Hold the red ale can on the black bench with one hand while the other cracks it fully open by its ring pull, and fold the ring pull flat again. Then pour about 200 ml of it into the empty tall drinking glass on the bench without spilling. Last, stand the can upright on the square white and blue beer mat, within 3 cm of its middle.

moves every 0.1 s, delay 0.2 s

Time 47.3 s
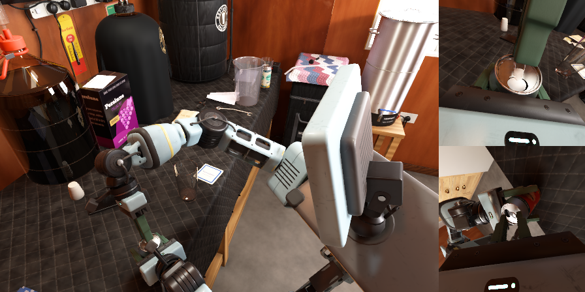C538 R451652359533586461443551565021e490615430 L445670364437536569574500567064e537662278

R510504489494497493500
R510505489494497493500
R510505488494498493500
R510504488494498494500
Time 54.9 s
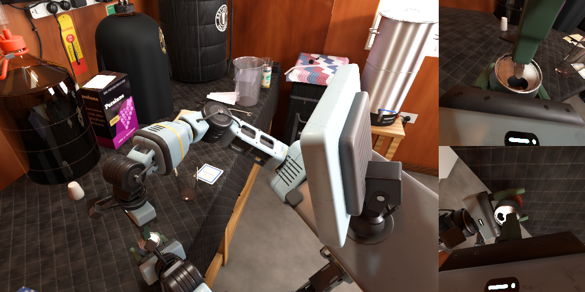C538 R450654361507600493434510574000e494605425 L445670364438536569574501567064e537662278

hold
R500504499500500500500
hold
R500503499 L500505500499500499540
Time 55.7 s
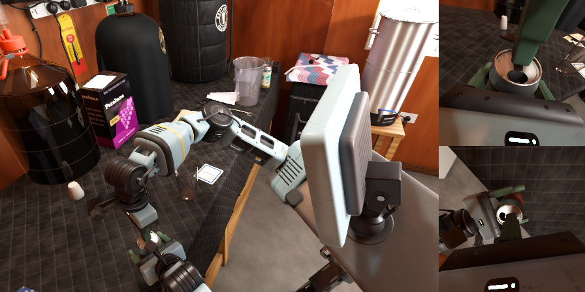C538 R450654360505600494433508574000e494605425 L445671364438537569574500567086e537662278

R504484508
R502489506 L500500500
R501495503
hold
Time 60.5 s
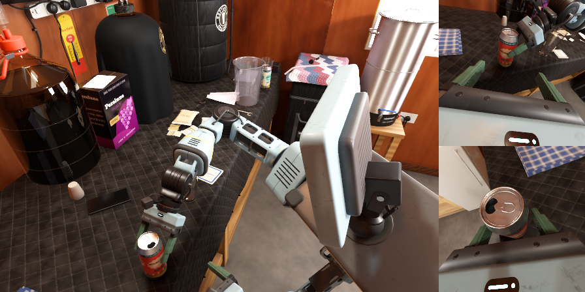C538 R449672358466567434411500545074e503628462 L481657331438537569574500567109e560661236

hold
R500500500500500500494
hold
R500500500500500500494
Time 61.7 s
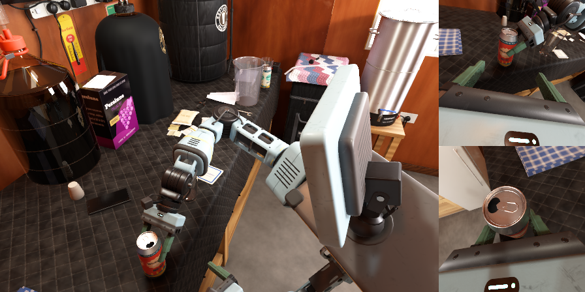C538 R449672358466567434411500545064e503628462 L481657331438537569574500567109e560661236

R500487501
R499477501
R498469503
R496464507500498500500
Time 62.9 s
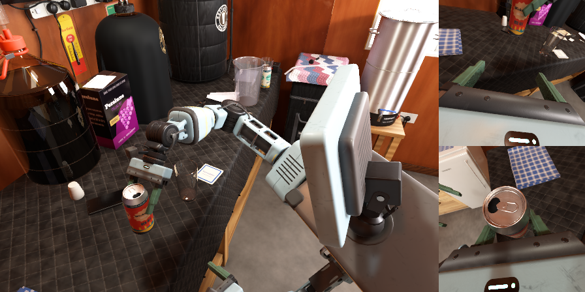C538 R441642377471567432408500539064e509625467 L481657331438537569574500567109e560661236

R489488540500498500500
R490490542500498501500
R492491543500498501500
R495493543500498500500
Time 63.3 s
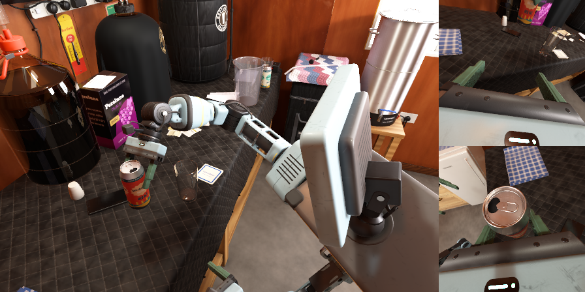C538 R436636394473567431407500536064e511627470 L481657331438537569574500567109e560661236

R497495543500498500500
R501497543500498500500
R504498544500498500500
R507500543502497502500
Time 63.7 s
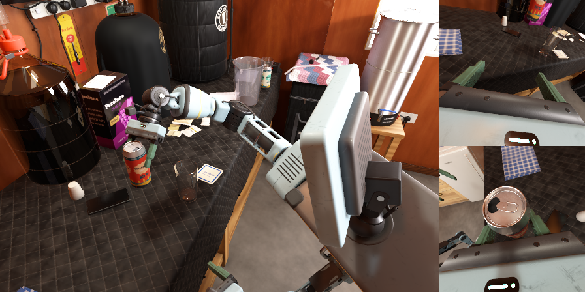C538 R434634413475567430406500533064e514629473 L481657331438537569574500567109e560661236

R509502540504497505500
R510503534506498508500
R511504528507498509500
R512504522508498509500
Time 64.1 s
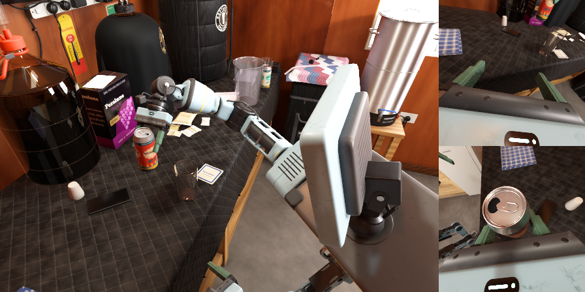C538 R438635431475568432405494529064e519632477 L481657331438537569574500567109e560661236

R511504517507498510500
R510504512507498510500
R510504509507498510500
R510504507508498511500
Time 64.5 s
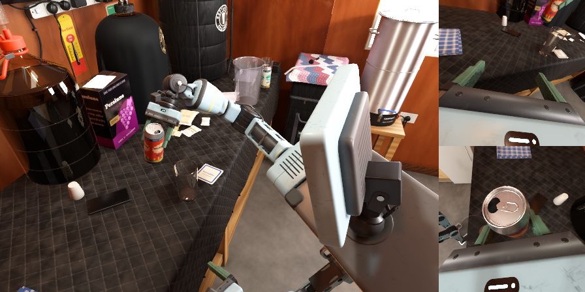C538 R442637440466571438406477525064e525639482 L481657331438537569574500567109e560661236

R510504505507498511500
R509504502507498510500
R508504500507499510500
R507504499507499510500
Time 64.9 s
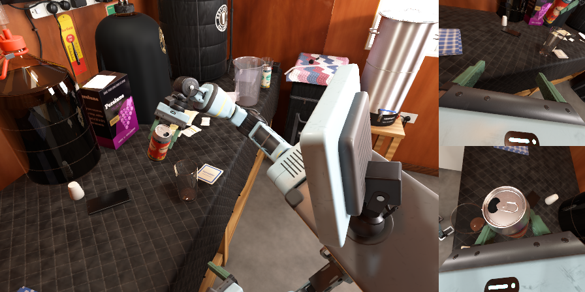C538 R447639443457572445410460519064e530646485 L481657331438537569574500567109e560661236

R507504498507499510500e511510504
R505504498507499511500
R504504498507499511500
R503503498507499511500
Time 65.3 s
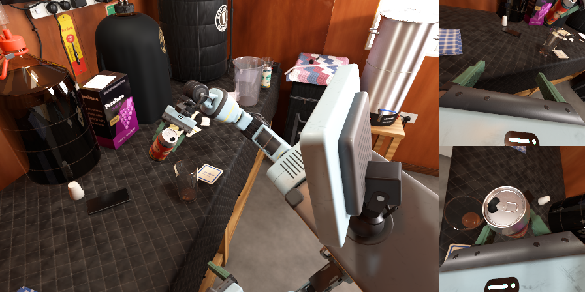C538 R449641442446570453417445512064e534652486 L481657331438537569574500567109e560661236

R503503498507500511500
R502504498507500511500
R501504499506500510500
R500504500506500509500
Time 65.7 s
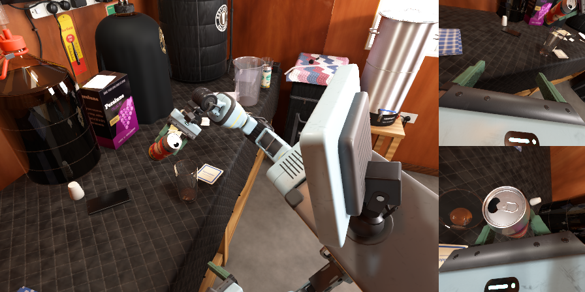C538 R451643442435565460428431505064e539657487 L481657331438537569574500567109e560661236

R500503501505500507500
R500501500503500504500
hold
hold
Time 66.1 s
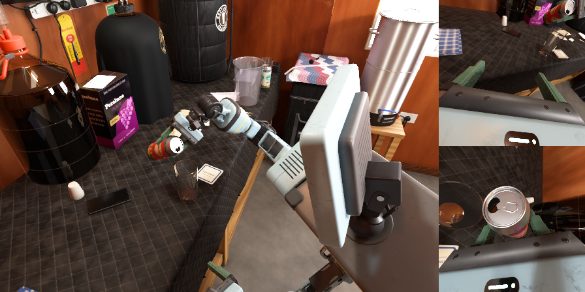C538 R450645442428560465436423499064e543661488 L481657331438537569574500567109e560661236

hold
R499503501501500503500
R498506502503500505500
R499507501503500506500
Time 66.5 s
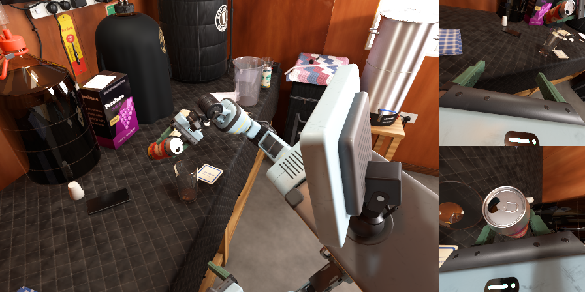C538 R450645442428560465437422499064e543661488 L481657331438537569574500567109e560661236

R500506501503500505500
R500504500503500504500
R500502500503500504500
R500501500502500504500
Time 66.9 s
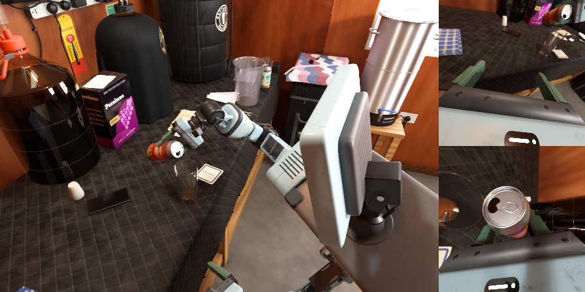C538 R450648442423556468443418495064e546665488 L481657331438537569574500567109e560661236

R500501500502500503500
R500500500502500503500
R500500500502500503500
R500499500501500503500
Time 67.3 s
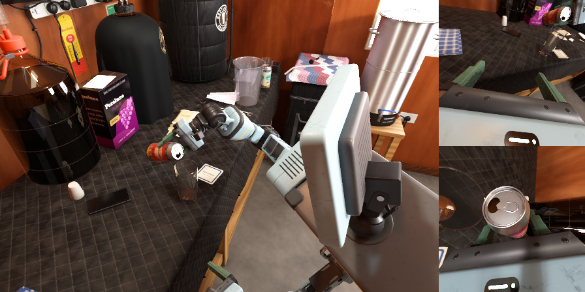C538 R449649442421553470447416492064e547666488 L481657331438537569574500567109e560661236

R500499500502500503500
R500499500502500503500
R500499500502500503500
R500498500502500503500
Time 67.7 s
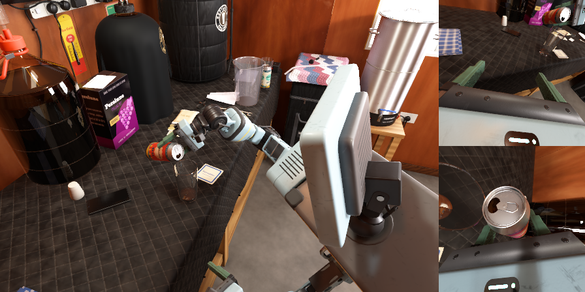C538 R449649442419550471450414490064e548667488 L481657331438537569574500567109e560661236

R501498500502500503500
R501499500502500503500
R500499500502500503500
R500499500502500503500
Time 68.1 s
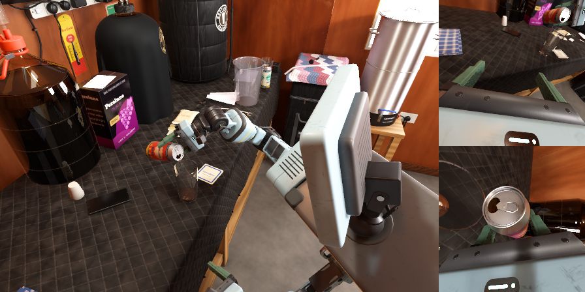C538 R449649442417548473454412488064e549668488 L481657331438537569574500567109e560661236

R500499500501500503500
R500499500501500503500e505501501
R500498500502500503500e504499501
R501498500502500503500
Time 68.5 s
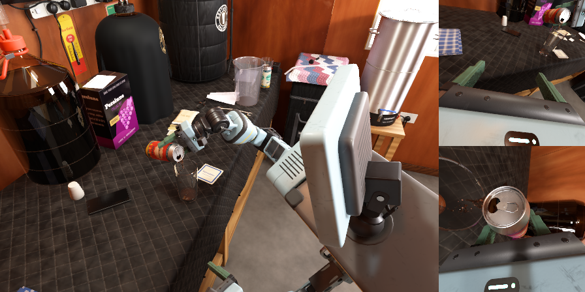C538 R449649442415545474457411486064e550669487 L481657331438537569574500567109e560661236

R501499500502500503500
R500499500502500503500
R500498500502500503500
R500498500502500503500
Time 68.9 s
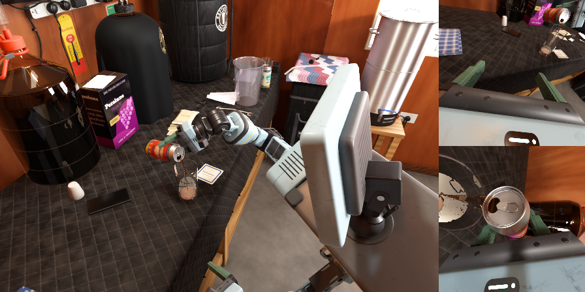C538 R449648442413542475461410483064e551670488 L481657331438537569574500567109e560661236

R501499500502500503500
R501499500502500503500
R500498500502500503500
R500498500502500503500
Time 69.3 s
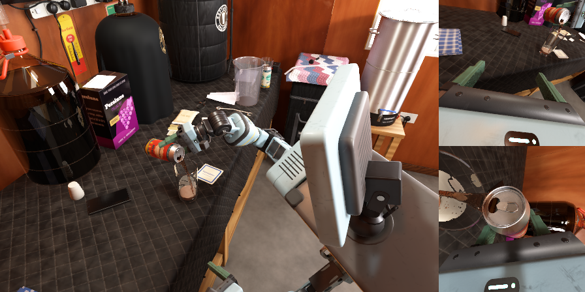C538 R449648442411540476464409480064e552671487 L481657331438537569574500567109e560661236

R500498500502500503500
R501498500502500503500
R501498500501500503500
R501498499501500503500
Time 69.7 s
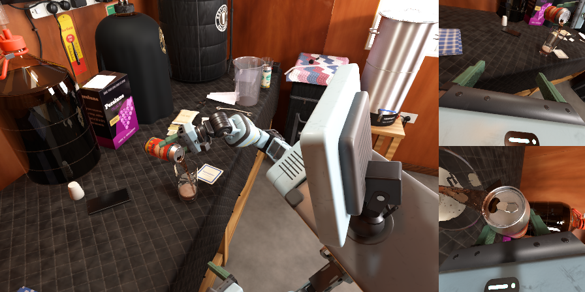C538 R449647442410537477468408478064e553671487 L481657331438537569574500567109e560661236

R500498499502500503500
R500498500502500503500
R500498500502500503500
hold
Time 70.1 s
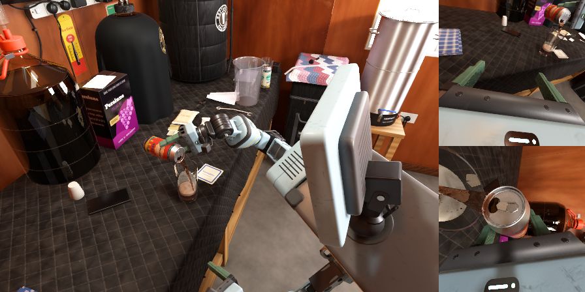C538 R449647442408533478472407475064e554672487 L481657331438537569574500567109e560661236

hold
hold
hold
hold
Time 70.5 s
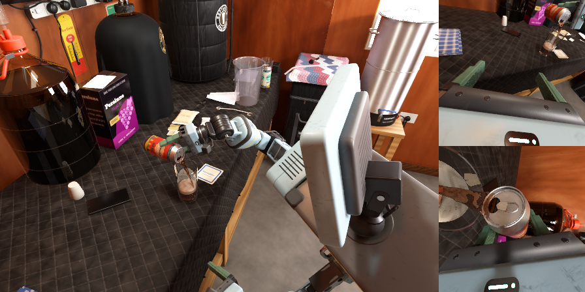C538 R449646442408532479474407474064e554673487 L481657331438537569574500567109e560661236

hold
hold
hold
hold
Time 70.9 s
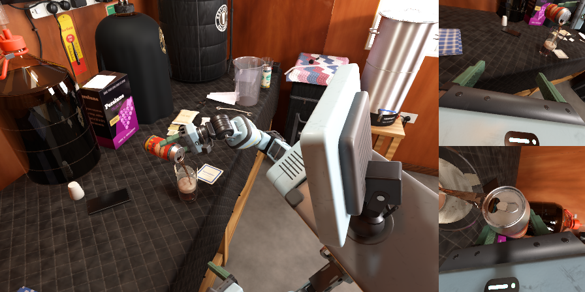C538 R449646442408532479474407474063e554673487 L481657331438537569574500567109e560661236

hold
hold
hold
hold
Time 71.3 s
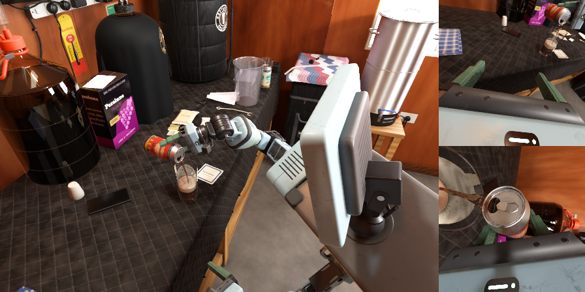C538 R449646442408532479474407474063e554673487 L481657331438537569574500567109e560661236

hold
hold
hold
hold
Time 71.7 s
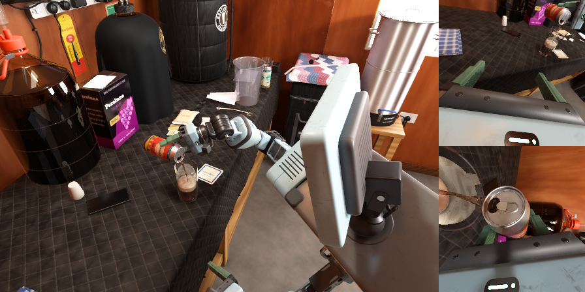C538 R449646442408532479474407474063e554673487 L481657331438537569574500567109e560661236

hold
hold
hold
R500500500499500499500
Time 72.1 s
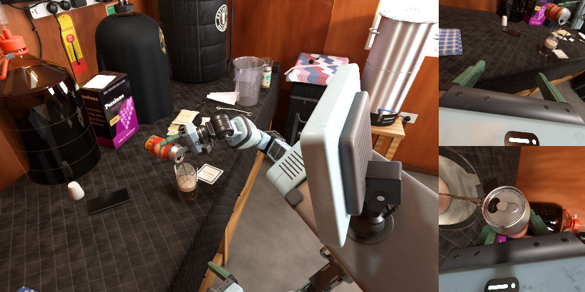C538 R449646442408532479474407474063e554673487 L481657331438537569574500567109e560661236

R500501500498500498500
R500502500497500496500
R500503501497500494500
R500503501496500493500
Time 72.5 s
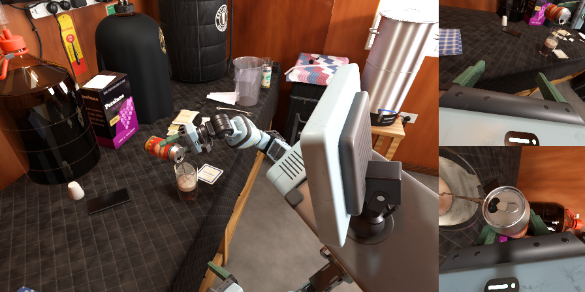C538 R449647442408533478472407476063e554673487 L481657331438537569574500567109e560661236

R500503500494500491500
R499502500493500490500
R500502500493500489500
R501501500492500488500
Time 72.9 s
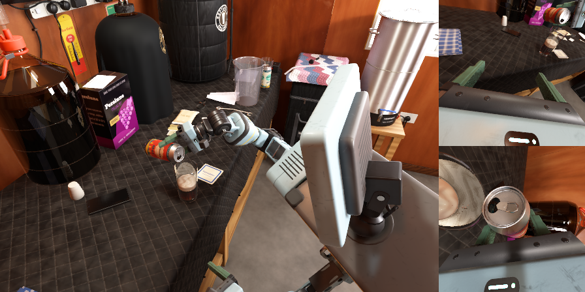C538 R449648442413543475460410483063e552670487 L481657331438537569574500567109e560661236

R501500500491500487500
R501499499491500487500
R501497499491500487500
R501496499492500487500
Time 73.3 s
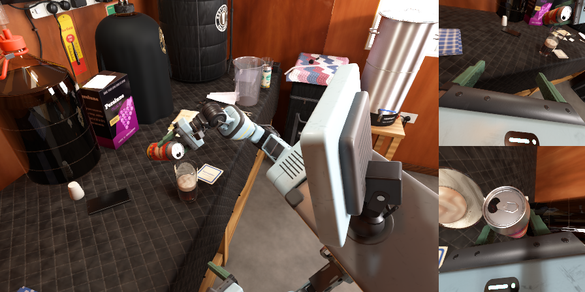C538 R450648442422555469444417494063e547666488 L481657331438537569574500567109e560661236

R501496499492500488500
R501497499495500493500
hold
R500499500500500500500
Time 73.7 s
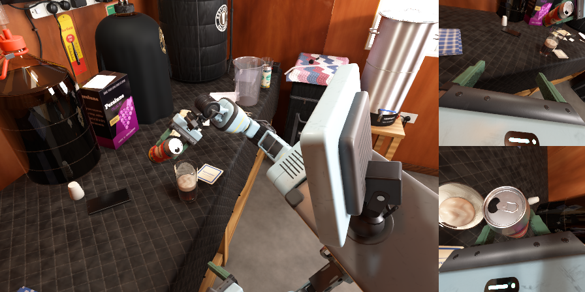C538 R450647442433563461430429504063e542661488 L481657331438537569574500567109e560661236

hold
R500500500
hold
hold
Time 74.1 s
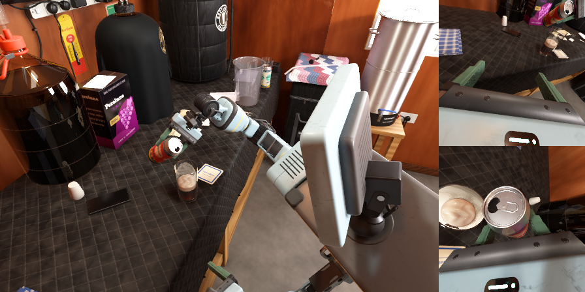C538 R450646442434564461429429504063e542660488 L481657331438537569574500567109e560661236

hold
hold
hold
hold
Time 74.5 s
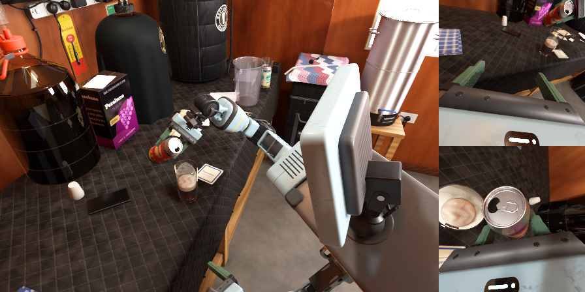C538 R450647442434564461430429504063e542660488 L481657331438537569574500567109e560661236

hold
hold
hold
hold
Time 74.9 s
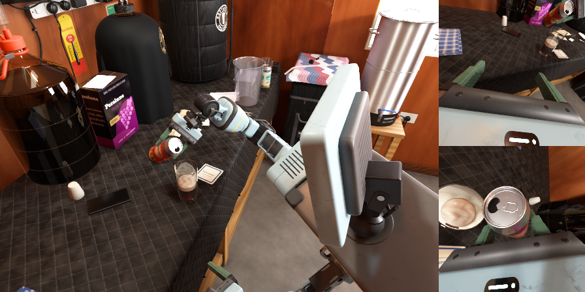C538 R450647442434564461430429504063e542660488 L481657331438537569574500567109e560661236

hold
hold
hold
hold
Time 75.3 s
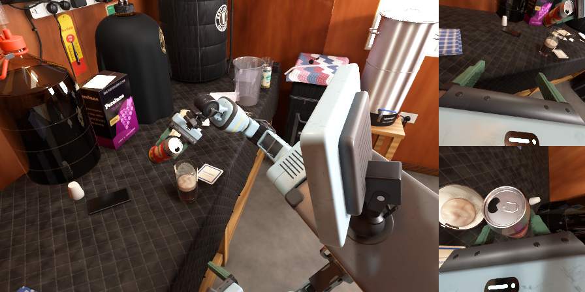C538 R450647442434564461430429504063e542660488 L481657331438537569574500567109e560661236

hold
hold
hold
hold
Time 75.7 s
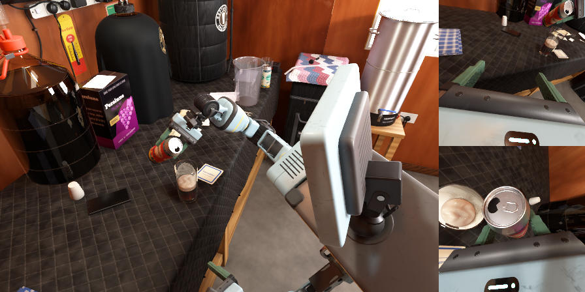C538 R450647442434564461430429504063e542660488 L481657331438537569574500567109e560661236

hold
hold
hold
hold
